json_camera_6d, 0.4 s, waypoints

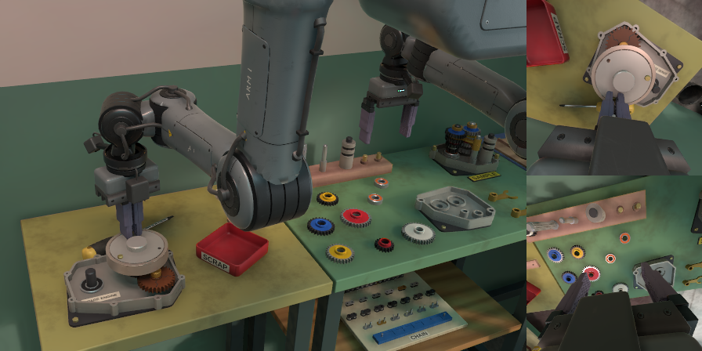R 264 -91 1249, -6 87 50, 91 -16 38, 94. L -230 92 1008, -5 87 50, -78 28 -56, 7. Base. Camera 682, 5 -87 -50
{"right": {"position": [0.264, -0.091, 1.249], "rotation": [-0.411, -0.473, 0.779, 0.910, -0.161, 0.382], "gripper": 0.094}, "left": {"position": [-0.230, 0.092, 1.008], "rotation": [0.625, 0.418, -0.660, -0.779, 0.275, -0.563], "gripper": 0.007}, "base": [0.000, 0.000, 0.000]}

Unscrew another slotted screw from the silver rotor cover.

{"right": {"position": [0.264, -0.091, 1.249], "rotation": [-0.411, -0.472, 0.780, 0.910, -0.161, 0.382], "gripper": 0.094}, "left": {"position": [-0.231, 0.091, 1.008], "rotation": [0.761, 0.358, -0.541, -0.646, 0.349, -0.679], "gripper": 0.022}, "base": [0.000, 0.000, 0.000]}
